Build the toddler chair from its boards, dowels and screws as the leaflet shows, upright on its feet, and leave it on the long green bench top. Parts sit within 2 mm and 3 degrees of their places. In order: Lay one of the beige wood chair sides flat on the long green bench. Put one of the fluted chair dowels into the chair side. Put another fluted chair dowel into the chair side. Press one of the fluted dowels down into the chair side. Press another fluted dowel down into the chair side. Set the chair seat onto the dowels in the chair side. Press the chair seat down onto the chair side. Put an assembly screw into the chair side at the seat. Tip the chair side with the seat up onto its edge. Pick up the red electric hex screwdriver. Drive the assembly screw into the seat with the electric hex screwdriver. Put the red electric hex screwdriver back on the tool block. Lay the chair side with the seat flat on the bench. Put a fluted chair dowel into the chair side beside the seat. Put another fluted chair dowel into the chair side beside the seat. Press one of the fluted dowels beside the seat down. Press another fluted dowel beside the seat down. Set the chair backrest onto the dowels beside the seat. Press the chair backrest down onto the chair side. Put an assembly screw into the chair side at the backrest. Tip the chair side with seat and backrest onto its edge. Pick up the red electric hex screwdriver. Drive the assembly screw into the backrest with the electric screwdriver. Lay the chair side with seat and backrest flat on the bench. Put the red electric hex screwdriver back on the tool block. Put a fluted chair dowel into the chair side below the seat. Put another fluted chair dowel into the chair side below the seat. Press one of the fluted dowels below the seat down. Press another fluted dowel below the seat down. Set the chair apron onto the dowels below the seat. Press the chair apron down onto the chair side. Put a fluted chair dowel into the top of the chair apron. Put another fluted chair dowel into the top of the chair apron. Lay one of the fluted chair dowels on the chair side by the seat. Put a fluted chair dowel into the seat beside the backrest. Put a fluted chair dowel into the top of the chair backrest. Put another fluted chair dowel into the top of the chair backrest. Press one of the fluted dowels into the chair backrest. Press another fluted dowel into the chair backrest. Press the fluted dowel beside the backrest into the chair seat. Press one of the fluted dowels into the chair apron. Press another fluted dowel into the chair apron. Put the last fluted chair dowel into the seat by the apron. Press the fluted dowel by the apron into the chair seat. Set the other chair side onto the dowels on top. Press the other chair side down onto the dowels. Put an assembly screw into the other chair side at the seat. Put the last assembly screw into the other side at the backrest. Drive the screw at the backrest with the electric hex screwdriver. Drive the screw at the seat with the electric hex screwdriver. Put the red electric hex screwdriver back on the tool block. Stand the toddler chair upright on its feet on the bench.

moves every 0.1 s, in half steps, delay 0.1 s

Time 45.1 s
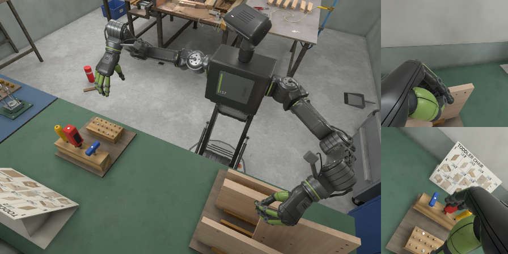C551 R428654428501600501457501410096t515488623i521606624m504606625r487607622l472604602e442658504 L558655302436571529541500591000t511452620i521456623m502448625r488451620l473450608e646658359

Lt507477489i498511494m501510494
Lt511459469i498523486m502517490
Lt509466477i498517491m502514492
Lt505477485i498510495m502512494
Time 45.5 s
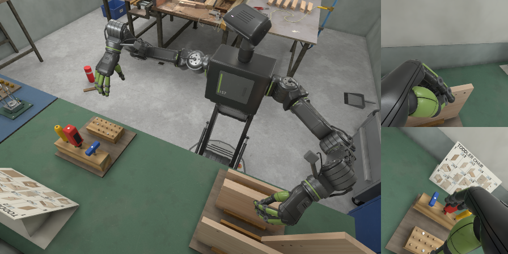C551 R428654428501600501457501410096t515488623i521606624m504606625r487607622l472604602e443658504 L558655303436571529541500591000t513446620i522457622m503448626r487449622l473448609e646658359

Lt503488493i499508496m500509496
Lt501495498i501503498m499507497
Lt502503502i504498499m501504498
Lt501510505i504494502m501502500
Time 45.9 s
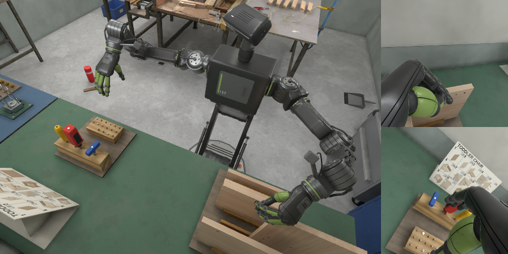C551 R428654428501600501457501410096t515488623i521606624m504606625r487607622l472604602e443658504 L558655302436571529541500591000t512445619i519457622m502448626r487449622l473448609e646658359

Li502494503m501501500
L514492497t498511504i502495503m501500500r500499500l500499500
L547474484497500497500t498519504i503489503m500494500r500492501l498492501
L583462471497500492500t497531505i503478504m500482501r500481501l498483501
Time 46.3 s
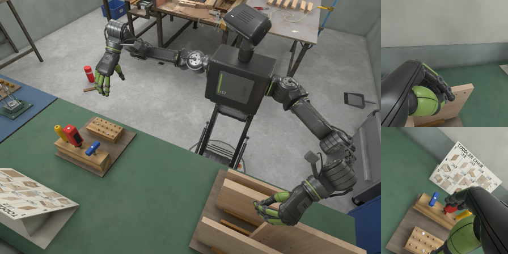C551 R428654428501600501457501410096t515488623i521606624m504606625r487607622l472604602e443658504 L558654302436571529541500591000t514446620i523454623m503449627r487449622l473447609e646658359

L601472463497498492500t497537505i504473503m499480501r500478500l500481500
L606490463497498492500i501480500m501484499r500486499
L606502463496500490500t501510500i499490499m501491499r500492499l501491499
L604506462496500490500m501495499
